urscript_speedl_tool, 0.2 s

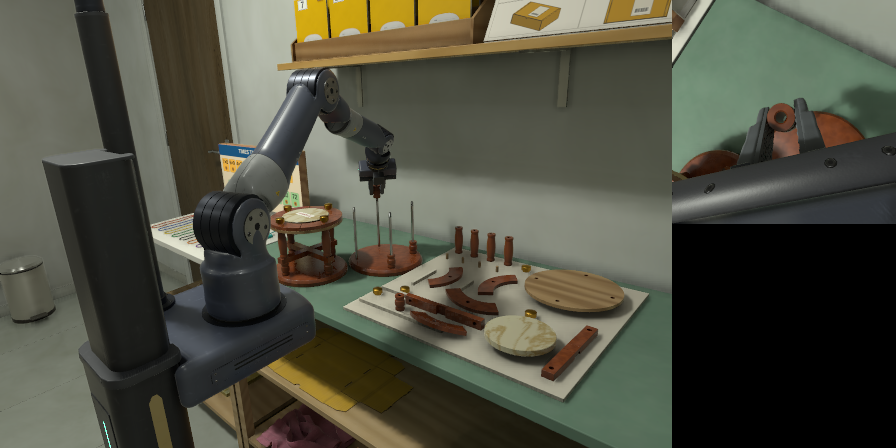R 104 370 1477, -1 80 59, 100 0 2, 23. Base. Camera 583, -2 31 95, 100 7 0

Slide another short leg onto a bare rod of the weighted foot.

speedl(in_tool([-0.016, 0.000, 0.019, 0.00, 0.00, 0.00]), a=5)
rq_move(252)
set_base([0.000, 0.000, 0.00])
